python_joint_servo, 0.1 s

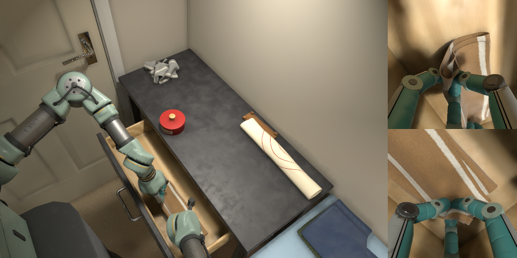R joints 105 28 -126 109 -108 56 -40, 494 -102 742, 14 16 -98, 28 -95 -12, 3, tips 0 -11 145, 7 2 143, -9 3 144. L joints 106 22 -126 109 -108 56 86, 488 72 744, 14 -15 -98, 96 27 10, 1, tips 0 8 144, 8 -7 146, -8 -1 144. Torso joints 220. Base. Camera 336 -356 1732, 34 50 -80, 84 -55 2
right.servo_j([1.841, 0.481, -2.202, 1.902, -1.886, 0.971, -0.698])
right.gripper.move(0.003)
right.move_thumb(0.000, -0.011, 0.145)
right.move_index(0.007, 0.002, 0.143)
right.move_middle(-0.009, 0.003, 0.144)
left.servo_j([1.852, 0.391, -2.205, 1.900, -1.890, 0.974, 1.496])
left.gripper.move(0.001)
left.move_thumb(0.000, 0.008, 0.144)
left.move_index(0.008, -0.007, 0.146)
left.move_middle(-0.008, -0.001, 0.144)
torso.move(0.220)
base.move(0.000, 0.000, 0.000)

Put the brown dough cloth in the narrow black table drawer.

right.servo_j([1.843, 0.479, -2.204, 1.897, -1.876, 0.975, -0.715])
right.gripper.move(0.000)
right.move_thumb(0.000, -0.003, 0.141)
right.move_index(-0.003, -0.001, 0.138)
right.move_middle(0.003, -0.002, 0.138)
left.servo_j([1.853, 0.392, -2.206, 1.900, -1.890, 0.976, 1.494])
left.gripper.move(0.003)
left.move_thumb(0.000, 0.013, 0.146)
left.move_index(0.010, -0.006, 0.145)
left.move_middle(-0.010, -0.006, 0.145)
